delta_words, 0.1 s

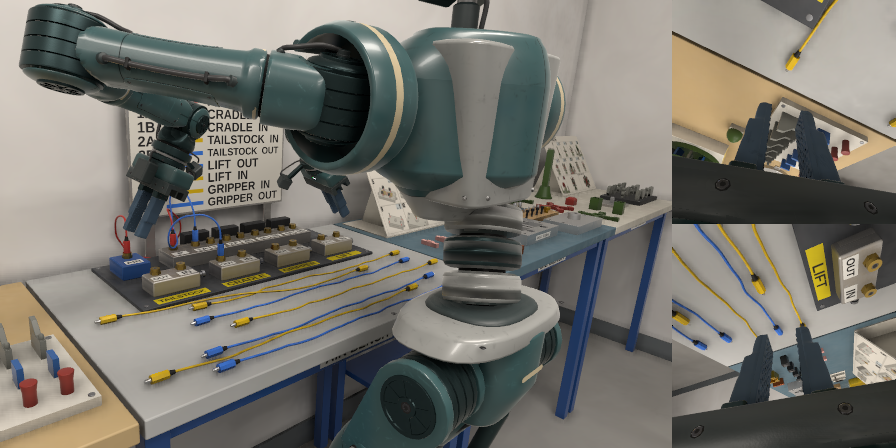R 23 254 1106, 40 84 36, -59 -7 81, 23. L -330 244 828, -35 90 -27, 80 14 -58, 23. Base. Camera 408, 1 25 97, 100 -6 0

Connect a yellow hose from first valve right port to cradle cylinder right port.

R right 27 down 22 away 4 tipaway 4 ccw 2 tipright 7 L left 14 down 23 near 16 tipnear 7 cw 4 tipleft 3 B500500500
